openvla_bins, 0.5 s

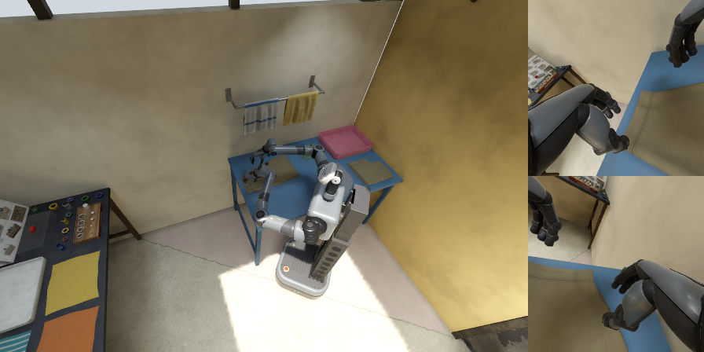R -55 -107 1863, -5 73 69, -98 -16 10, 48, tips 17 15 124, 27 79 125, 6 80 125, -16 80 121. L -97 30 1745, 1 57 82, 95 25 -18, 45, tips 17 -17 123, 26 -77 125, 6 -79 125, -16 -81 121. Base. Camera 1469, 5 -66 -75

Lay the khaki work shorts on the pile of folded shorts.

89 154 123 130 93 83 133 128 126 128 128 129 128 128 128 128 128 128 128 121 144 137 128 111 105 132 128 132 128 128 126 128 128 128 128 128 128 128 128 128 128
